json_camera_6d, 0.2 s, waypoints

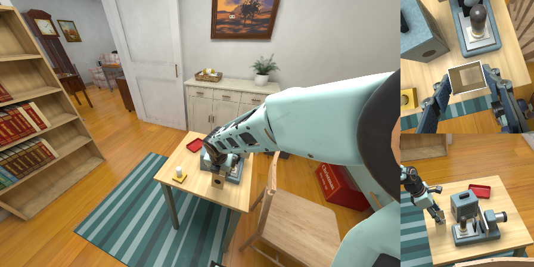R 90 176 617, 15 54 83, 92 22 -31, 58. Camera 644, 0 -81 -59
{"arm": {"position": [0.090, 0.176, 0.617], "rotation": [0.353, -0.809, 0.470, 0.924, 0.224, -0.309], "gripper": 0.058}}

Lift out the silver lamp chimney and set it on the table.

{"arm": {"position": [0.090, 0.178, 0.617], "rotation": [0.354, -0.808, 0.471, 0.924, 0.224, -0.309], "gripper": 0.052}}
